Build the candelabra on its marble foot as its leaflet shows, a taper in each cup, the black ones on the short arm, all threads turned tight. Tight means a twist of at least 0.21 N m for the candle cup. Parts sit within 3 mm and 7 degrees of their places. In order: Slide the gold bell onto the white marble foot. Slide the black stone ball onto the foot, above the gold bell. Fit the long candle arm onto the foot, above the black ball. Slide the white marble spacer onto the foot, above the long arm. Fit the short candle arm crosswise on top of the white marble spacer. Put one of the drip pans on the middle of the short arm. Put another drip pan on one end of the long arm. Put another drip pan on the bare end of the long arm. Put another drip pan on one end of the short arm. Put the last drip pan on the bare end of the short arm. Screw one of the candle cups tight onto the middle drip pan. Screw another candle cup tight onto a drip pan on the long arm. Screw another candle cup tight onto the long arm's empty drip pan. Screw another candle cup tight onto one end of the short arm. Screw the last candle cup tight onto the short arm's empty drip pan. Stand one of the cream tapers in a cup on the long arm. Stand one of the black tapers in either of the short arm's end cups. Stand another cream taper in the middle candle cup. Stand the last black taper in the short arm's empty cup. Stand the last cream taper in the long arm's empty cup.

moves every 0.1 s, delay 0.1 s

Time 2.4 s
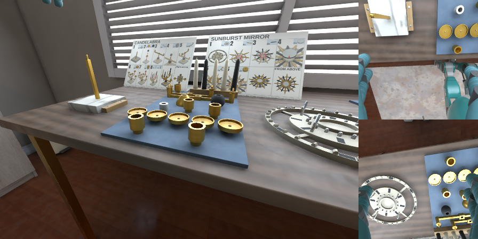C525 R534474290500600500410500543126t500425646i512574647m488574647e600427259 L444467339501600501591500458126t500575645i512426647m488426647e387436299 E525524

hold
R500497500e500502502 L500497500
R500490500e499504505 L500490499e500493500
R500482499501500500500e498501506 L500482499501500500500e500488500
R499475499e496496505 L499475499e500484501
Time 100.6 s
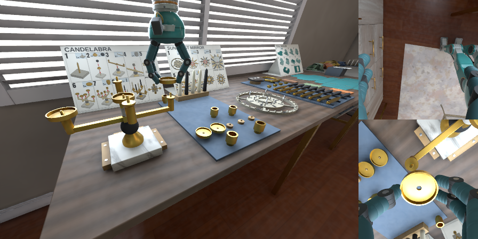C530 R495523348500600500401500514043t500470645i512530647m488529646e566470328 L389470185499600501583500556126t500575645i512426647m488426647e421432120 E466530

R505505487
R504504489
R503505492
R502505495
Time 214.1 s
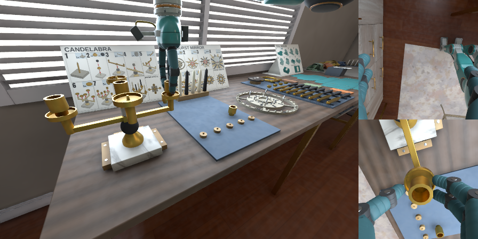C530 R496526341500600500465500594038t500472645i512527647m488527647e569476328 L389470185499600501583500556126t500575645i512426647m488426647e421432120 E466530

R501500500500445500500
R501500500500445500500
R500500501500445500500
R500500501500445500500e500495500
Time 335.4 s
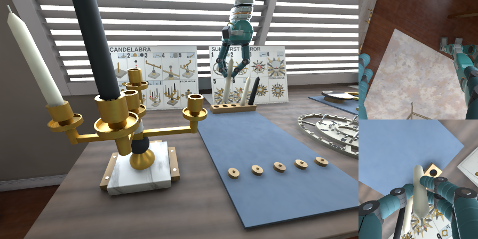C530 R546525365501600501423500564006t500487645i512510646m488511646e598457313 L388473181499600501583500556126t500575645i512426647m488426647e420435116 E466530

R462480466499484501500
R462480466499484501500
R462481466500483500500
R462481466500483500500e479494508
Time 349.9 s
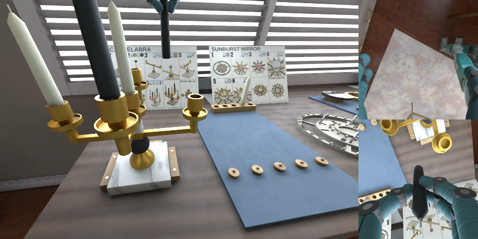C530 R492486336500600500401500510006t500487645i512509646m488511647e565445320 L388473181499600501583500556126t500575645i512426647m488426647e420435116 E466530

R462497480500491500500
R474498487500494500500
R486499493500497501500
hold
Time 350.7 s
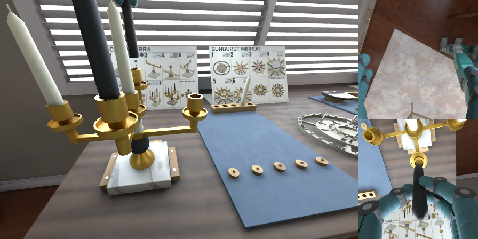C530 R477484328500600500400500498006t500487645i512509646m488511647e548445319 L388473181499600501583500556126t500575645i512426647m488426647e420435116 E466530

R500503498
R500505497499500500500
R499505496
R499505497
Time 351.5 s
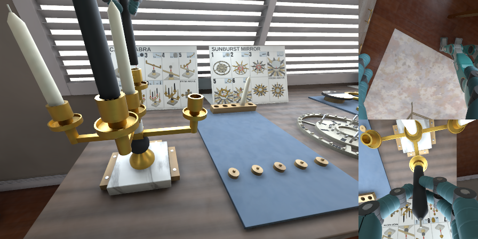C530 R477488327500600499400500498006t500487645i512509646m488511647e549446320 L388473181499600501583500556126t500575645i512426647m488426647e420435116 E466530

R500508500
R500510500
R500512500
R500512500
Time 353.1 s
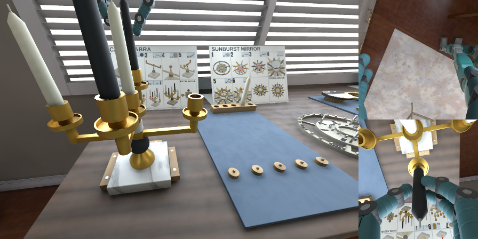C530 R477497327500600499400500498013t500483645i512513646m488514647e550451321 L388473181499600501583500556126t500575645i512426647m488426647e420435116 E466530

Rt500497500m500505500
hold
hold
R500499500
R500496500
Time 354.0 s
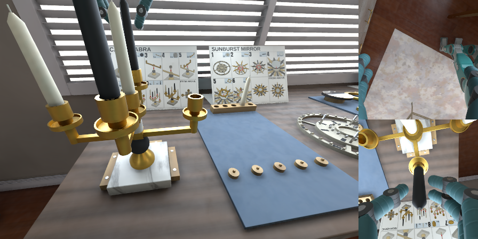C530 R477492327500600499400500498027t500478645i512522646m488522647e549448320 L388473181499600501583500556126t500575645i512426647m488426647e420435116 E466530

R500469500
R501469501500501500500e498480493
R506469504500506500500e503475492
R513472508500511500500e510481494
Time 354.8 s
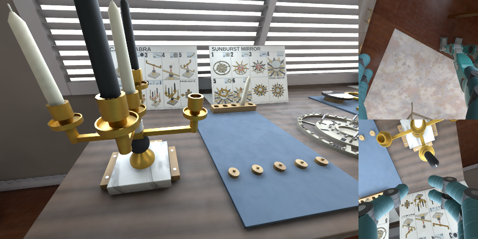C530 R487476333500600499401500516027t500478645i512522646m488522647e557438318 L388473181499600501583500556126t500575645i512426647m488426647e420435116 E466530

R542525524500513500500
R542524524500513500500
R542523525500513500500
R542523525500513500500
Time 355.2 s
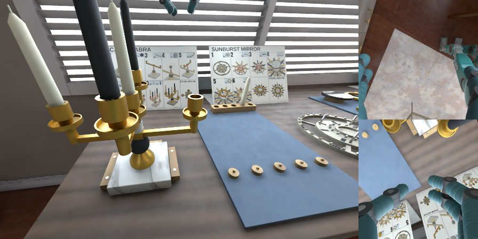C530 R506487343499600499407499536027t500478645i512522646m488522647e575444318 L388473181499600501583500556126t500575645i512426647m488426647e420435116 E466530

R542524525500513500500e529506493
R542524525500513499500
R543524525500513499500
R543525525500514500500
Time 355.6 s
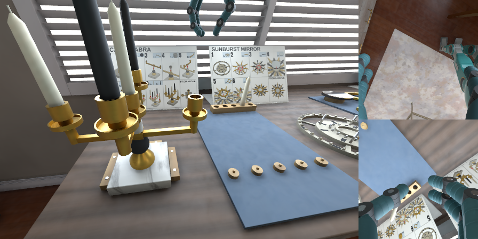C530 R525497354499600499416500554027t500478645i512522646m488522647e587447315 L388473181499600501583500556126t500575645i512426647m488426647e420435116 E466530

R542524525501514500500
R542524525501513500500
R542524525500513500500
R542524525500513500500
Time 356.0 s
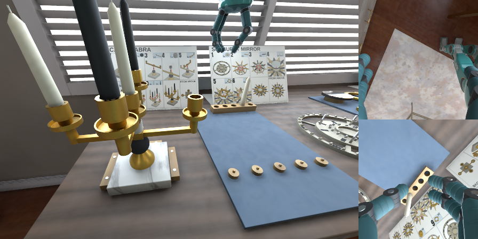C530 R543508365499600500428500570027t500478645i512522646m488522647e596451312 L388473181499600501583500556126t500575645i512426647m488426647e420435116 E466530

R542524525500513500500
R542524524501513500500
R541523524501513499500
R537521522500512499500
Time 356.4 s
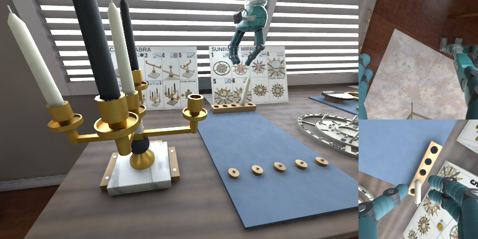C530 R562518376499600500443500582027t500478645i512522646m488522647e600455311 L388473181499600501583500556126t500575645i512426647m488426647e420435116 E466530

R527516516500508500500
R517510510501505500500
R508504505
hold
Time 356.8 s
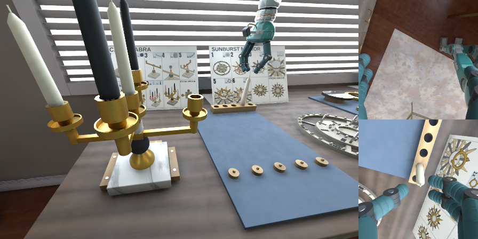C530 R575525383499600500455500589027t500478645i512522646m488522647e599459312 L388473181499600501583500556126t500575645i512426647m488426647e420435116 E466530

R500500500
hold
R500501500
R500506500500501500500
R500513500
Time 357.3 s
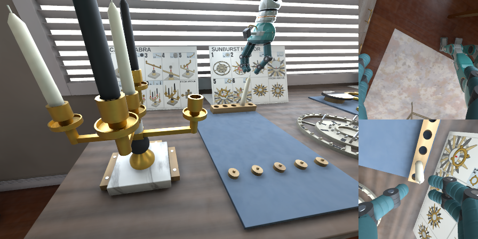C530 R575525383500600500455499589027t500478645i512522646m488522647e599459313 L388473181499600501583500556126t500575645i512426647m488426647e420435116 E466530

R500523500e497505503
R499529500500500499500
R499529500
R500527500
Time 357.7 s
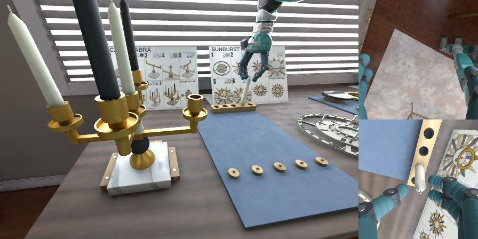C530 R575534383500600500456500590027t500478645i512522646m488522647e597462314 L388473181499600501583500556126t500575645i512426647m488426647e420435116 E466530

R500521500
R500515500
R500508500
R500503500
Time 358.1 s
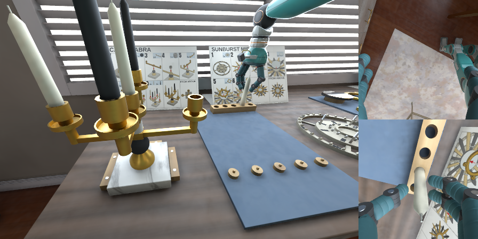C530 R575544383500600500456500590027t500478645i512522646m488522647e596466314 L388473181499600501583500556126t500575645i512426647m488426647e420435116 E466530

hold
hold
Rt500505500i500496500m500495500
hold
Ri500496500m500495500
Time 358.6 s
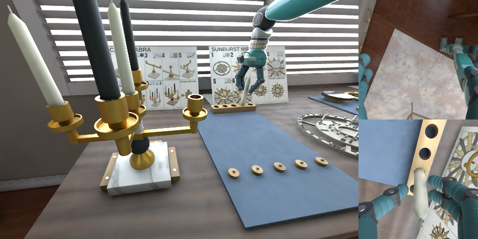C530 R575545383500600500456500590025t500478645i512521646m488521647e596466315 L388473181499600501583500556126t500575645i512426647m488426647e420435116 E466530

Rt500505500i500496500m500494500
Ri500496500m500495500
Rt500504500i500496500m500494500
Rt500505500i500496500m500494500
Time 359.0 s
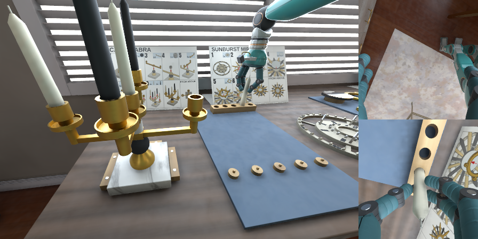C530 R575545383500600500456500590013t500485645i512516646m488514647e596466315 L388473181499600501583500556126t500575645i512426647m488426647e420435116 E466530

Rt500499500i500496500m500499499
Rt500499500i500496500m500500499
Rt500501499i500501500m500497499
Rt500509497i500497499m500493498
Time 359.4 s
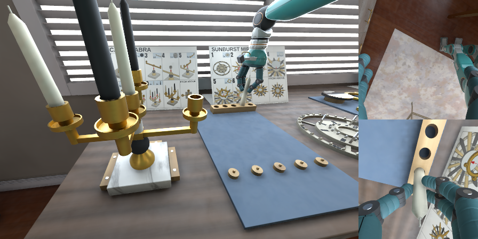C530 R575545383500600500456500590011t500484646i512512647m488513647e596466315 L388473181499600501583500556126t500575645i512426647m488426647e420435116 E466530

Rt500514495i500494497m500490497
R500496500i500492497m500490496
R500490500m500489496
R500483500i500491497
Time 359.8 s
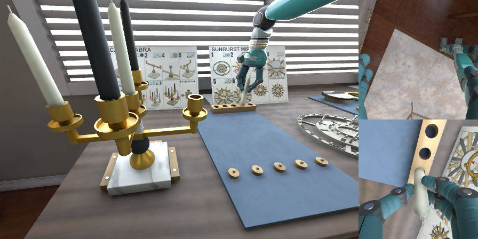C530 R575544383500600500456500590007t500488645i512512646m488512647e596466314 L388473181499600501583500556126t500575645i512426647m488426647e420435116 E466530

R500478499500498500500t500511495
R493476492500493500500
R482477480499488500500
R473479470499484500500
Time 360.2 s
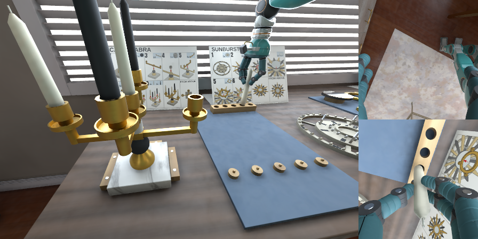C530 R574536382500600500452500588007t500488645i512512646m488511647e599462313 L388473181499600501583500556126t500575645i512426647m488426647e420435116 E466530

R470480465500482500500
R469479463500482500500t500513494i500490496m500488495
R469479463499482500500t500515493i500489495m500487494
R468480463499482501500m500486494e505488494
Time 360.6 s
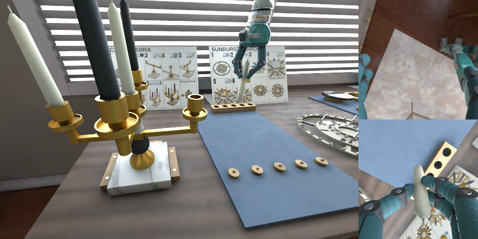C530 R561526368501600501431500573007t500488645i512512646m488511647e605456308 L388473181499600501583500556126t500575645i512426647m488426647e420435116 E466530

R468480463499482501500e502488496
R468480463499482500500
R468480463499482500500
R469480464499482500500
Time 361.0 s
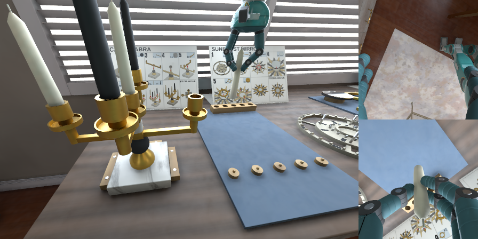C530 R547517351500600501414500551006t500488645i512511646m488511647e606451306 L388473181499600501583500556126t500575645i512426647m488426647e420435116 E466530

R468479464499482500500
R468480463499482500500
R468480463500482500500
R468480463500482500500
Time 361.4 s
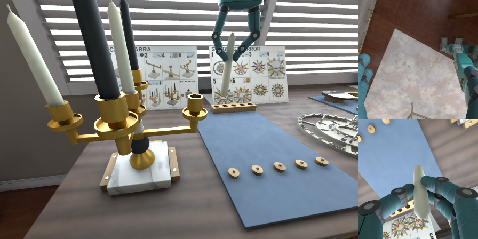C530 R533508336501600500403500526006t500488645i512511646m488511647e602449308 L388473181499600501583500556126t500575645i512426647m488426647e420435116 E466530

R469480464499482500500e478492510
R469480465499483500500
R470481466499483500500
R476485471499486500500
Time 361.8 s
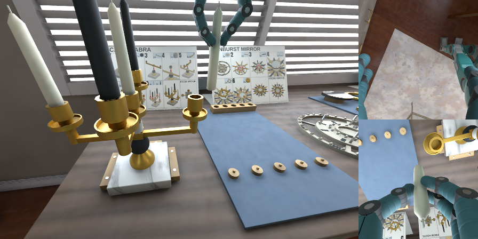C530 R519500320501600500400501499006t500488645i512511646m488511647e593446313 L388473181499600501583500556126t500575645i512426647m488426647e420435116 E466530

R484489481500491500500
R491494490500495501500
hold
hold
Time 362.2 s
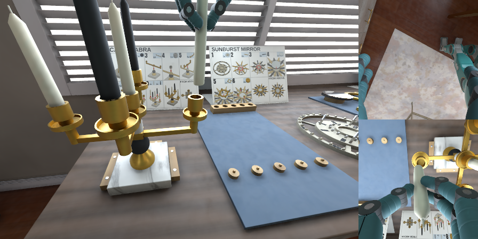C530 R511495311500600500401500484006t500488645i512511646m488511647e585445316 L388473181499600501583500556126t500575645i512426647m488426647e420435116 E466530

R500500500499500500500
hold
hold
R500502499
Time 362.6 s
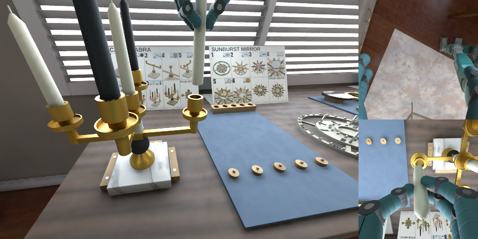C530 R511495311500600500401500483006t500488645i512511646m488511647e585445316 L388473181499600501583500556126t500575645i512426647m488426647e420435116 E466530

R500504497500500501500
R500505497
R500505498500500501500
R499505498
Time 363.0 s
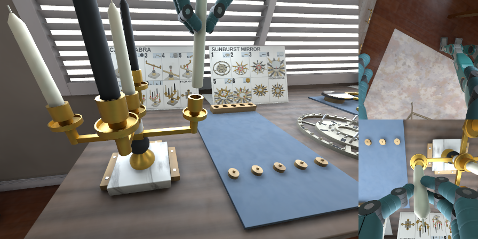C530 R511496310499600500401499483006t500488645i512511646m488511647e585446316 L388473181499600501583500556126t500575645i512426647m488426647e420435116 E466530

R500505498
R500507499
R500508500
R500508500500500501500
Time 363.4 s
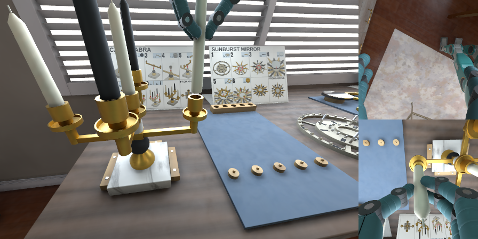C530 R511499309499600500401499483006t500488645i512511646m488511647e586447316 L388473181499600501583500556126t500575645i512426647m488426647e420435116 E466530

R500508500
R500510500
R500512500
R500511500
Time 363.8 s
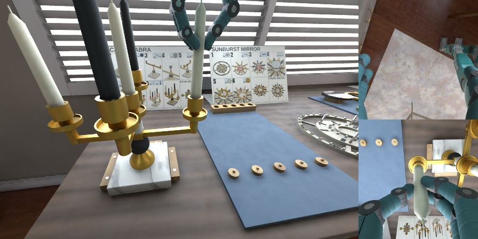C530 R511503309498600500401498483006t500488645i512511646m488511647e586448316 L388473181499600501583500556126t500575645i512426647m488426647e420435116 E466530

R500510500
hold
hold
R500500500
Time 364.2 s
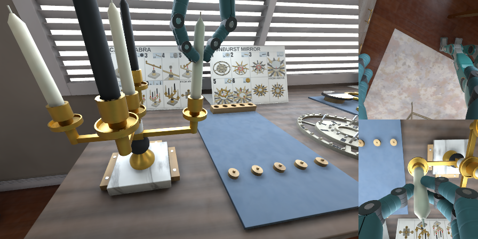C530 R511507309498600500401498483006t500488645i512511646m488511647e586450316 L388473181499600501583500556126t500575645i512426647m488426647e420435116 E466530

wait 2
Ri500489495m500488495
Rt500507497i500495498m500494498
Rt500499500i500501500m500501500
Rt500498500i500502500m500502500
Rt500497500i500503500m500503500
Rt500497500i500503500m500504500
Rt500491500i500509500m500510500
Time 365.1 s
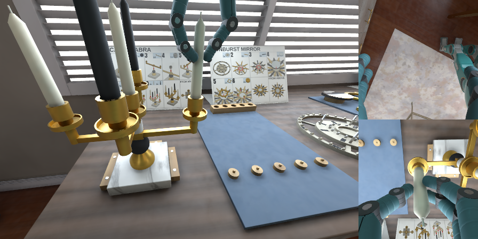C530 R511507309498600500401498483012t500485645i512514646m488514647e586450316 L388473181499600501583500556126t500575645i512426647m488426647e420435116 E466530

Rt500484500i500517500m500517499
Rt500477500i500523500m500523499
Rt500480500i500520500m500520500
Ri500513500
